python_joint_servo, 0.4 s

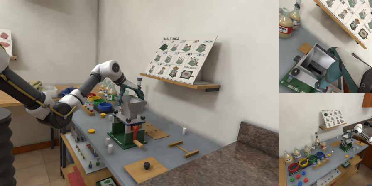R joints 39 3 86 -16 -82 23, 626 -306 218, 15 -6 -99, 88 -45 16, 96, tips 17 -16 120, 21 118 117, 4 116 121, -13 116 116, -28 105 101. Torso joints 418. Base. Camera -179 -727 471, 89 40 -22, 43 -90 8
arm.servo_j([0.684, 0.048, 1.495, -0.284, -1.429, 0.396])
arm.gripper.move(0.096)
arm.move_thumb(0.017, -0.016, 0.120)
arm.move_index(0.021, 0.118, 0.117)
arm.move_middle(0.004, 0.116, 0.121)
arm.move_ring(-0.013, 0.116, 0.116)
arm.move_little(-0.028, 0.105, 0.101)
torso.move(0.418)
base.move(0.000, 0.000, 0.000)

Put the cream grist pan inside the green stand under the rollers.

arm.servo_j([0.746, 0.050, 1.542, -0.284, -1.535, 0.369])
arm.gripper.move(0.095)
arm.move_thumb(0.016, -0.020, 0.118)
arm.move_index(0.021, 0.115, 0.119)
arm.move_middle(0.004, 0.116, 0.119)
arm.move_ring(-0.013, 0.117, 0.116)
arm.move_little(-0.028, 0.113, 0.096)
